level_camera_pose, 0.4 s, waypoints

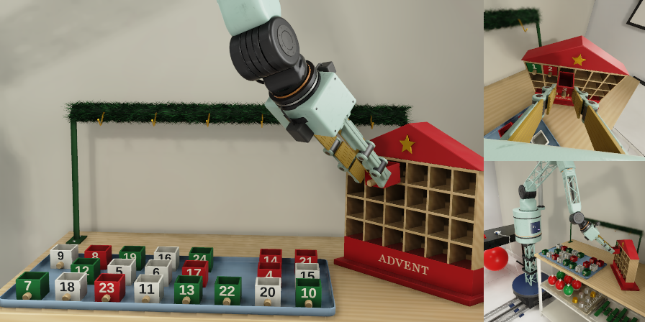R 234 226 1373, 58 66 48, 63 0 -78, 43. Base. Camera 448, 0 15 99, 100 -1 0
R558556593558566548563500422043 B500500500

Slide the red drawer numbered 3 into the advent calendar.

R559556594559565548563500422033
